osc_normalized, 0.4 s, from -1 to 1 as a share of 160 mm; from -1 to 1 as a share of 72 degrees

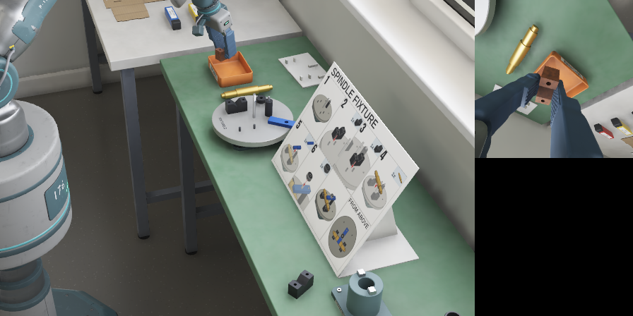R 487 537 109, 20 21 -96, -75 66 -1, 24. Base. Camera 756 -1378 1235, -9 78 -62, 99 12 0

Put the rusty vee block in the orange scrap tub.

[0.014, 0.334, -0.237, 0.006, 0.002, 0.060, 0.99, 0.000, 0.000, 0.000]
